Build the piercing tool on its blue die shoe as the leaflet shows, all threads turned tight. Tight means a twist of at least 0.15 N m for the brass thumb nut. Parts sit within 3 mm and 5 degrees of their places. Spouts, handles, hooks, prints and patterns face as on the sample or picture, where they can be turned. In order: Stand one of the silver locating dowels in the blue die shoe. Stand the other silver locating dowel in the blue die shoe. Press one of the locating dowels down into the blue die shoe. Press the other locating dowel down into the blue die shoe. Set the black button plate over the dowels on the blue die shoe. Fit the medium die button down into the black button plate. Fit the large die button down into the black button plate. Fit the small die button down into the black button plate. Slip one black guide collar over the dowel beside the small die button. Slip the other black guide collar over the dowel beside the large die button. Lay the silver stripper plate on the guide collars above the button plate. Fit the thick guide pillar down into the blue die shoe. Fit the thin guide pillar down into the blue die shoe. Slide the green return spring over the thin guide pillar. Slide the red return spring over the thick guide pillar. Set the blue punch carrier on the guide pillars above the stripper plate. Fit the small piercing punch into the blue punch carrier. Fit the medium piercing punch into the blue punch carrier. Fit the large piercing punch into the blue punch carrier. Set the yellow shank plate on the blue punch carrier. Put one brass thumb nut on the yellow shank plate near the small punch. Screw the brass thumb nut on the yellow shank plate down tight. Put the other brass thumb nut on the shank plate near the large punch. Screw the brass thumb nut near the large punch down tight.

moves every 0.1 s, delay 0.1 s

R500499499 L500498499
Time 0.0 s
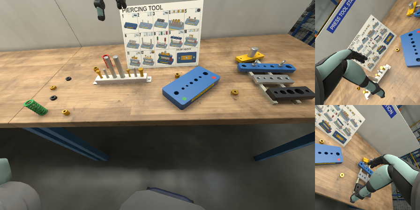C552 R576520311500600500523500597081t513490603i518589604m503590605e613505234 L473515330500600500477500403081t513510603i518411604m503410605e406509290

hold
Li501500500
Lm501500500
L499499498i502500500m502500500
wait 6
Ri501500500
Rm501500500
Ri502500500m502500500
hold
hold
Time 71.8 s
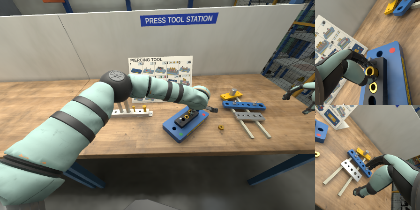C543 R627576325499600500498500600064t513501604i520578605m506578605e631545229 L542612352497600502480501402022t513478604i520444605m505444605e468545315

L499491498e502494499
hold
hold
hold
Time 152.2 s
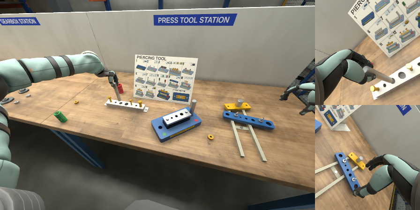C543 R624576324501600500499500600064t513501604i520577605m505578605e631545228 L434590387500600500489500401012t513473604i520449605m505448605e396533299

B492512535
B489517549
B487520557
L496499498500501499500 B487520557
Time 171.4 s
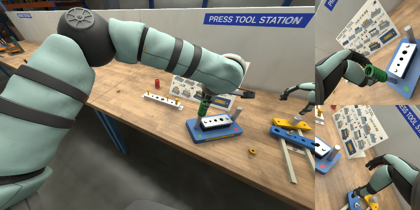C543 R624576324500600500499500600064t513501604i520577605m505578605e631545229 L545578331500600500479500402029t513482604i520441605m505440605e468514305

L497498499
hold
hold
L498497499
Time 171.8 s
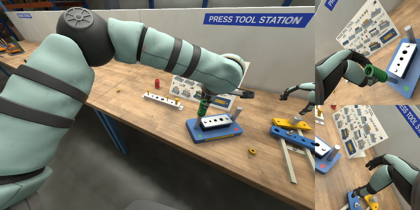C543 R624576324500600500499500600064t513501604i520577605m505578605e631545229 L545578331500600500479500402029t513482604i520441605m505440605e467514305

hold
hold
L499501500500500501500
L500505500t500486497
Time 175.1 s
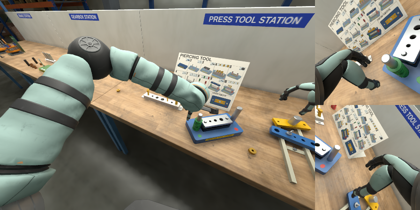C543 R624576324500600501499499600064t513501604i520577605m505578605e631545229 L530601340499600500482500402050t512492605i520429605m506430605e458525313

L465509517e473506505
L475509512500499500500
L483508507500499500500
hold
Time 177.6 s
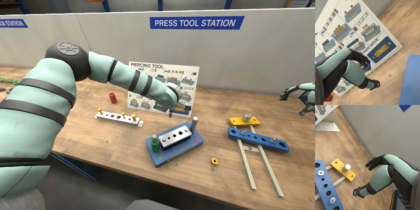C543 R624576324500600500499500600064t513501604i520577605m505578605e631545229 L514607349499600500485500401050t512492605i520429605m506430605e445527316

hold
hold
L493489502
L487480506500499500500
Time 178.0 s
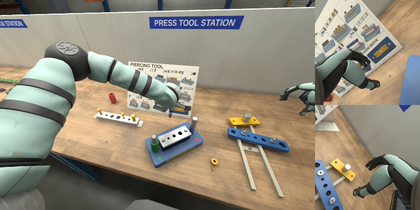C543 R624576324501600501499499600064t513501604i520577605m505578605e631545229 L514606349499600500485500401050t512492605i520429605m506430605e445527316

L476474511
L466472516500498500500
L458474520500497500500
L455476522500497500500
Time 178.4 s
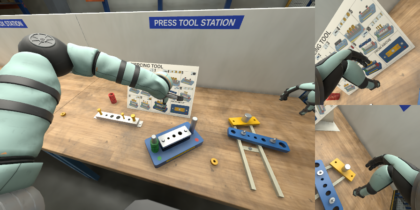C543 R624576324500600500499500600064t513501604i520577605m505578605e631545228 L504596354499600500487500401050t512492605i520429605m506430605e434522313

L454479522500497500500
L453482523500497500500
L453484524500497500500
L453486523500497500500e475501489
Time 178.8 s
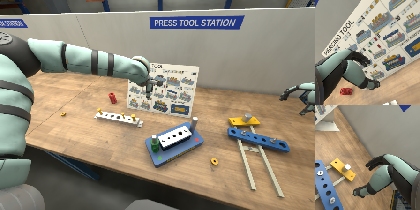C543 R624576324500600501499499600064t513501604i520577605m505578605e631545228 L484588364500600500492500400050t513492605i520429605m506430605e418521308

L451488523500497500500e478501489
L451489524501497500500
L452492524501497500500
L451495524500497500500
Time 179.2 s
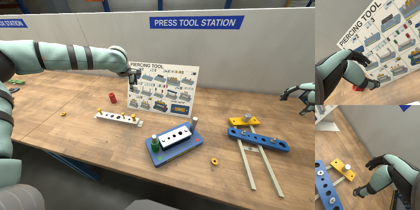C543 R624576324500600501499499600064t513501604i520577605m505578605e631545228 L460582377500600500497500400050t513492605i520429605m506430605e404523302

L452499524500497500500
L452502524501497501500
L452507523501497501500
L454513522501497500500
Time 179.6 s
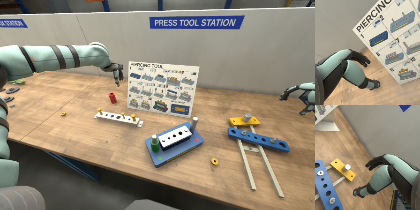C543 R624576324500600501499500600064t513501604i520577605m505578605e631545228 L441582387500600500500500400050t512492605i520429605m506430605e401526301

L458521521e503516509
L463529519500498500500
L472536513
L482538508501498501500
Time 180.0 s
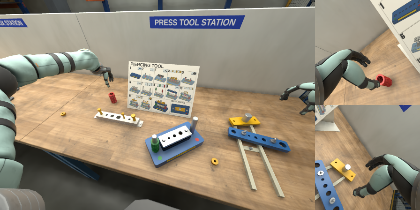C543 R624576324501600501499500600064t513501604i520577605m505578605e631545228 L422591396501600500504500400050t513492605i520429605m506430605e401533303

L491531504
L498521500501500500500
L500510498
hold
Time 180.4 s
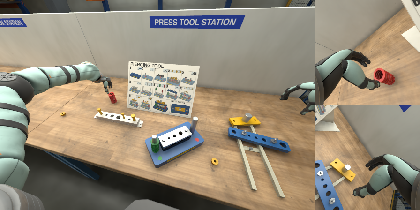C543 R624576324501600500499500600064t513501604i520577605m505578605e631544228 L417606399500600500505500400050t513492605i520429605m506430605e402541306

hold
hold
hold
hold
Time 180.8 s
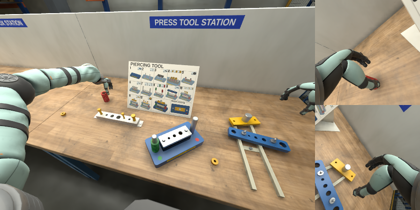C543 R624576324501600500499500600064t513501604i520577605m505578605e631545228 L417607399500600500505500400050t512492605i520429605m506430605e402542306

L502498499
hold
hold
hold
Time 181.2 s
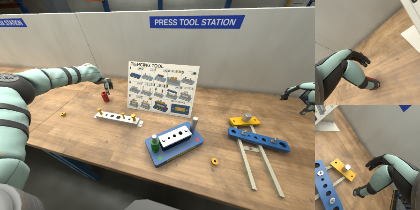C543 R624576324501600500499500600064t513501604i520577605m505578605e631545228 L417607399500600500505500400050t513492605i520429605m506430605e402541306

B500504500
B501517500
B501532500
B502542499
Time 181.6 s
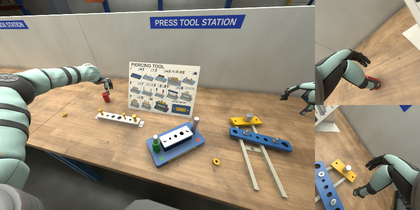C543 R623577324500600501499499600064t513501604i520577605m505578605e628545229 L416605399499600501505501400050t513492605i520429605m506430605e398542307

B502544500
B501538500
B501524500
hold
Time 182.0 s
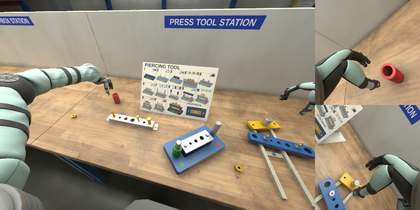C544 R625575324502600500499500600064t513501604i520577605m505578605e636544227 L419608399501600500505500400050t512492605i520429605m506430605e407541304

hold
hold
hold
hold
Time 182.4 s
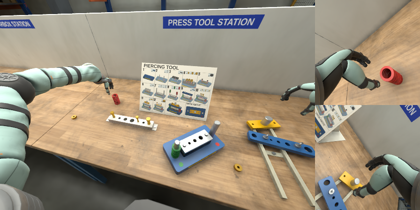C543 R624577324500600501499499600064t513501604i520577605m505578605e629545229 L417606399499600501505501400050t513492605i520429605m506430605e400541307

hold
hold
hold
hold
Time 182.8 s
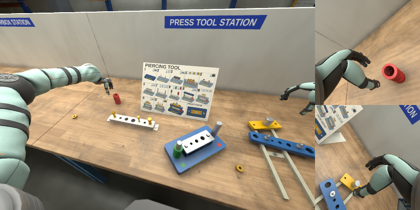C543 R624575324501600500499500600064t513501604i520577605m505578605e632545228 L418607399500600500505500400050t513492605i520429605m506430605e403541306

L506492496500502500500
L509489495500505500500
L513492493500509500500
L516498491500511500500
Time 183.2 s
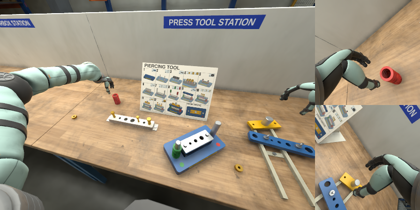C543 R624576324500600500499500600064t513501604i520577605m505578605e631545228 L420604398500600500500500400050t513492605i520429605m506430605e401540305

L514503493500509500500
L509505495500505500500
L504504497500502500500
L501501498500501500500
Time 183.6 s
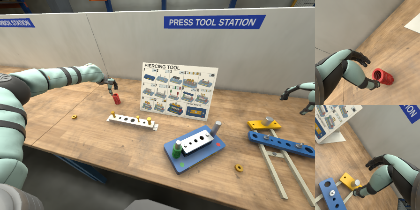C543 R624576324500600500499500600064t513501604i520577605m505578605e631545228 L426606395500600500489500401050t513492605i520429605m506430605e400541305

hold
L499498499
hold
L500500499
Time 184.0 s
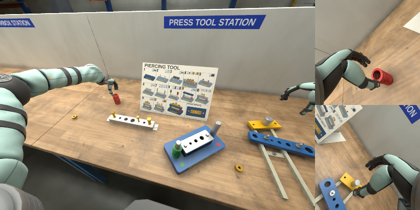C543 R624576324501600500499500600064t513501604i520577605m505578605e631545228 L426606396500600500488500401050t513492605i520429605m506430605e400541305

L499508499
L498516499
L498518499
L499516499t500497500i500503500m500503500
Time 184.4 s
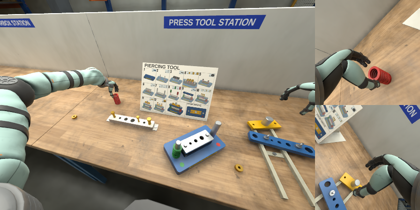C543 R624576324500600500499500600064t513501604i520577605m505578605e631545228 L425611396500600500488500401050t513492605i520429605m506430605e401543305

L500509499t500495500i500505500m500505500
L500502498i500505500m500505500
L500499498t500495500i500505500m500505500
Lt500496500i500505500m500505500
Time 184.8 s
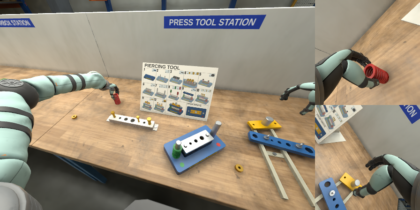C543 R624576324501600500499500600064t513501604i520577605m505578605e631545228 L425615396500600500488500401041t513488605i520434605m505434605e401546306

Lt500496500i500505500m500505500
Lt500501500i500505500m500505500
Li500502500m500505500
Lt500495499m500502499
Lt501487498i500503499m500502499
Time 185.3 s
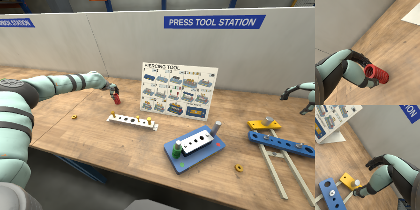C543 R624576324501600500499500600064t513501604i520577605m505578605e631545228 L425615396500600500488500401036t512488605i520439605m505440606e401546306

Lt501482497i499506499m500504498
Lt501485497
Lt501486497i499508498m500507498
hold
L499498498
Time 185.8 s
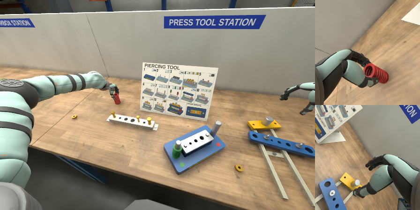C543 R624576324501600500499500600064t513501604i520577605m505578605e631545228 L425615396500600500488500401033t513484604i520439605m506439605e401546306

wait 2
L500498499
hold
L501493498
L501482498
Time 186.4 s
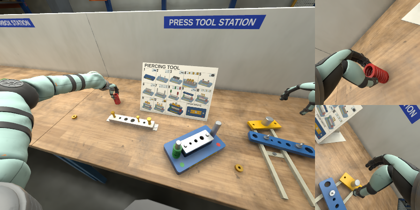C543 R624576324501600500499500600064t513501604i520577605m505578605e631545228 L425615395500600500488500401033t513485604i520439605m506439605e401545306

L508472495
L519465489500501499500e500478497
L529466483e500477497
L538473478500502500500e502482497
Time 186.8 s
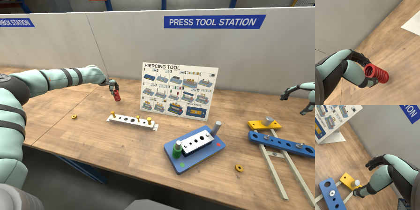C543 R624575324501600500499500600064t513501604i520577605m505578605e631544228 L429605393500600500487501401033t513485604i520439605m506439605e400539304

L541480477e505484499
L539487479499502500500
L533491482
L524495486500501500500
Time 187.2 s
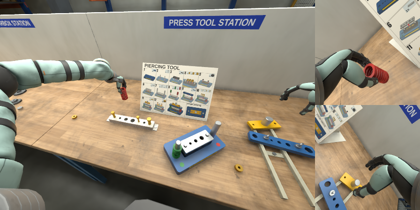C543 R624576324500600500499500600064t513501604i520577605m505578605e631545228 L448596384500600500485500401033t513485604i520439605m506439605e401531303

L514497491
L505498496
hold
L499498499
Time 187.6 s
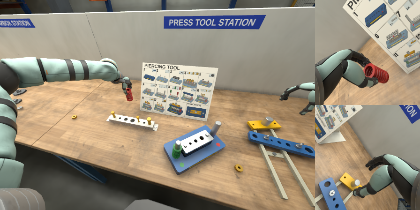C543 R624576324500600500499500600064t513501604i520577605m505578605e631545228 L453596381500600501484500401033t513485604i520439605m506439605e402530303

hold
B498496500
B494485500
B488471501
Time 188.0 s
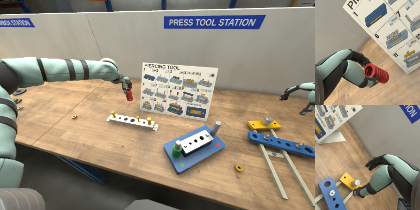C543 R624576324501600500499500600064t513501604i520577605m505578605e632545228 L454596381500600500484500401033t513485604i520439605m506439605e403530303

B483460501
B482455501
B483458501
B487468500
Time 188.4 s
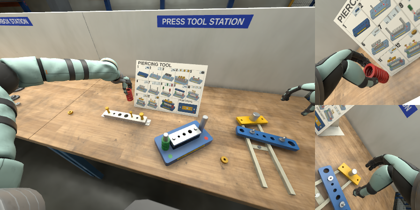C543 R625576324500600501499499600064t513501604i520577605m505578605e632545227 L454595381499600501484501401033t513485604i520439605m506439605e403530303

B493483500
hold
hold
hold
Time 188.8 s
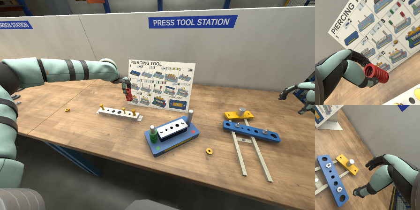C543 R623576325500600501499499600064t513501604i520577605m505578605e629545231 L452596382499600501484500401033t513485604i520439605m506439605e400531305

hold
hold
hold
hold
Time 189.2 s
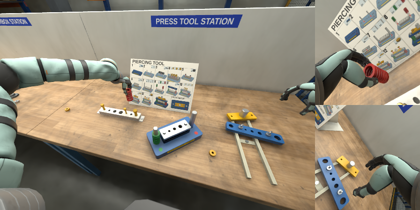C543 R624576324501600500499500600064t513501604i520577605m505578605e631545228 L453596381500600500484500401033t513485604i520439605m506439605e402530303

hold
hold
L499497499
L503486496
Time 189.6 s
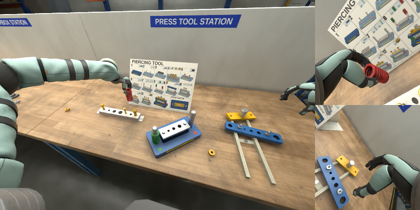C543 R624576324501600500499500600064t513501604i520577605m505578605e631545228 L453596381500600500484500401033t513485604i520439605m506439605e403530303

L509476493
L521471488500501500500
L531470482500502500500
L539473478500502500500
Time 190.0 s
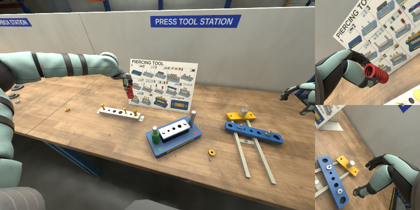C543 R624576324501600500499500600064t513501604i520577605m505578605e631545228 L458588378500600501483500401033t513485604i520439605m506439605e403527303

L543477476500502500500
L546481475500502500500e525484507
L546484475500502500500t502486498i499507499m499507498e528484507
L546486474500502500500e529487507
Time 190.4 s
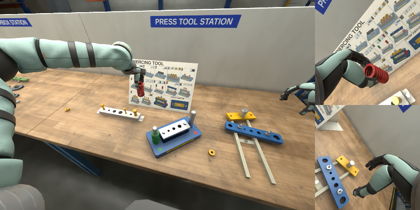C543 R624576324501600500499500600064t513501604i520577605m505578605e631545228 L480577367500600501480501402033t513485604i520439605m506439605e414518305

L547488473500503500500e532488507
L547490474
L547491474500502500500
L547493474500503500500
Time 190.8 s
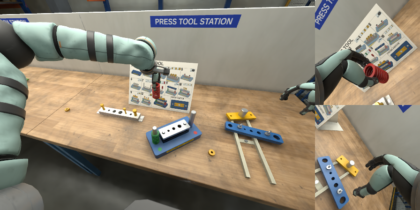C543 R624576324501600500499500600064t513501604i520577605m505578605e631545228 L498573357499600501477501403033t513485605i520439605m505439605e424514307

L546495474500503499500
L546497474500502499500
L546499474500502500500
L543503475500502500500
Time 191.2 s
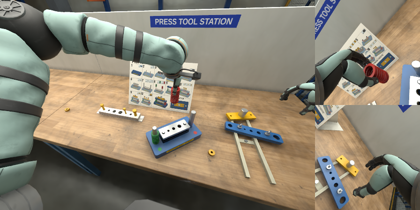C543 R624576324500600500499500600064t513501604i520577605m505578605e631545228 L520572346499600501474501403033t513485605i520439605m505439605e442510308

L537506478501502499500
L525509485
L513510491500501499500
L504506496t500486497
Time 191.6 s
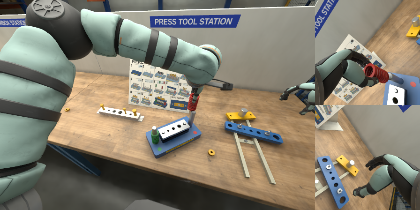C543 R624576324500600500499500600064t513501604i520577605m505578605e630545229 L536575337499600502472501404033t514485605i520439605m505440605e457511307

hold
L499498499
hold
L499498499
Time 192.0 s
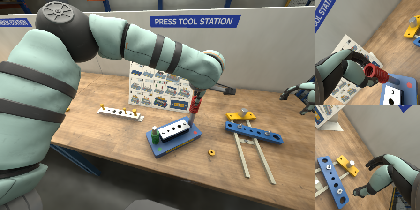C543 R624576324500600500499500600064t513501604i520577605m505578605e631545228 L538577336499600501471501404033t513485605i520439605m505439605e459512307

L499501499
L499505499
L499506499
L498506499
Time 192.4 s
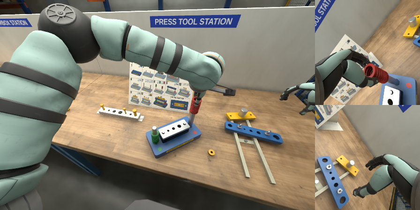C543 R624576324500600500499500600064t513501604i520577605m505578605e631545228 L538579336499600501471501404033t513485605i520439605m505439605e460513307

L498510499e503505502
L499516499e504508503
L499521499500500499500e505512505
L498526499e506515506
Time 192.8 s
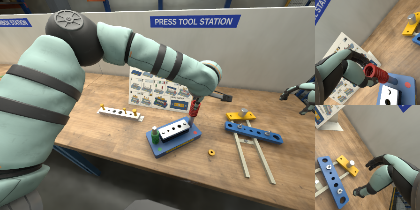C543 R624576324500600500499500600064t513501604i520577605m505578605e631545228 L538586336500600501471501404033t513485605i520439605m505439605e461516309

L498528499
L498528499
L498526499t499486498
L499523499
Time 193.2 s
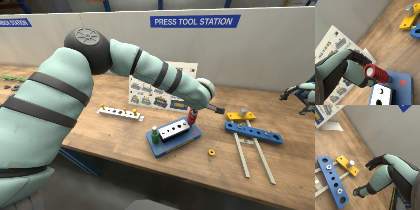C543 R624576324500600500499500600064t513501604i520577605m505578605e631545228 L538598336500600501471501404033t513485605i520439605m505439605e463522311

L499517499
L498510499t500489498i499505499m500505498
L498503499t501496500i500502500m500502500
L499498499t501500500i500499500m500499500
